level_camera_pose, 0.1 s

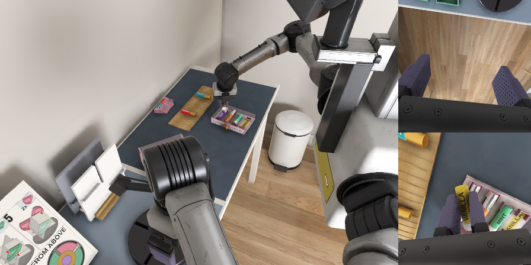R 94 765 1017, -2 96 29, 100 0 7, 17. L -40 469 248, -2 100 0, 47 0 88, 94. Base. Camera 834, -1 68 73, 100 1 0
R523691504498596529600500507017 L490617312498600500547500588094 B500500500

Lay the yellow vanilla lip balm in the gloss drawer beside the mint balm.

R528691500503596529600500491011
